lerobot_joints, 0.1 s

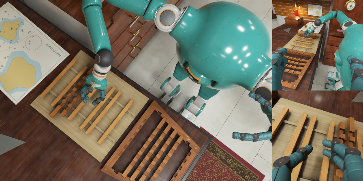R joints 86 101 -65 133 -124 54 -41, 530 -302 857, 63 7 -77, 32 -93 18, 20, tips 0 -19 146, 12 18 147, -12 18 147. L joints 48 66 55 137 -42 87 -85, 267 204 1128, 19 -91 -38, -98 -21 3, 126, tips 0 75 145, 12 -74 147, -12 -74 147. Torso joints 361. Base. Camera 601 21 1836, -23 -19 -95, -64 77 0
{"right_j1.pos": 86.4, "right_j2.pos": 100.6, "right_j3.pos": -64.7, "right_j4.pos": 132.6, "right_j5.pos": -124.4, "right_j6.pos": 53.6, "right_j7.pos": -40.8, "right_grip.pos": 16, "right_thumb_x.pos": 0.0, "right_thumb_y.pos": -19.3, "right_thumb_z.pos": 145.9, "right_index_x.pos": 11.5, "right_index_y.pos": 18.3, "right_index_z.pos": 146.7, "right_middle_x.pos": -11.5, "right_middle_y.pos": 18.2, "right_middle_z.pos": 146.8, "left_j1.pos": 48.3, "left_j2.pos": 65.7, "left_j3.pos": 54.6, "left_j4.pos": 136.7, "left_j5.pos": -42.2, "left_j6.pos": 86.8, "left_j7.pos": -84.5, "left_grip.pos": 100, "left_thumb_x.pos": 0.0, "left_thumb_y.pos": 75.1, "left_thumb_z.pos": 145.4, "left_index_x.pos": 11.5, "left_index_y.pos": -74.1, "left_index_z.pos": 146.5, "left_middle_x.pos": -11.5, "left_middle_y.pos": -74.1, "left_middle_z.pos": 146.5, "t1.pos": 361.5, "forward.pos": 0.0, "left.pos": 0.0, "turn_left.pos": 0.0}

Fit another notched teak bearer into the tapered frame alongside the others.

{"right_j1.pos": 83.1, "right_j2.pos": 106.6, "right_j3.pos": -65.6, "right_j4.pos": 129.0, "right_j5.pos": -120.9, "right_j6.pos": 44.9, "right_j7.pos": -47.4, "right_grip.pos": 16, "right_thumb_x.pos": 0.0, "right_thumb_y.pos": -18.9, "right_thumb_z.pos": 145.7, "right_index_x.pos": 11.5, "right_index_y.pos": 18.2, "right_index_z.pos": 146.8, "right_middle_x.pos": -11.5, "right_middle_y.pos": 19.0, "right_middle_z.pos": 146.8, "left_j1.pos": 48.3, "left_j2.pos": 65.7, "left_j3.pos": 54.5, "left_j4.pos": 136.7, "left_j5.pos": -42.2, "left_j6.pos": 86.9, "left_j7.pos": -84.6, "left_grip.pos": 100, "left_thumb_x.pos": 0.0, "left_thumb_y.pos": 75.2, "left_thumb_z.pos": 145.4, "left_index_x.pos": 11.5, "left_index_y.pos": -74.1, "left_index_z.pos": 146.5, "left_middle_x.pos": -11.5, "left_middle_y.pos": -74.1, "left_middle_z.pos": 146.5, "t1.pos": 361.5, "forward.pos": 0.2, "left.pos": 0.0, "turn_left.pos": 0.0}
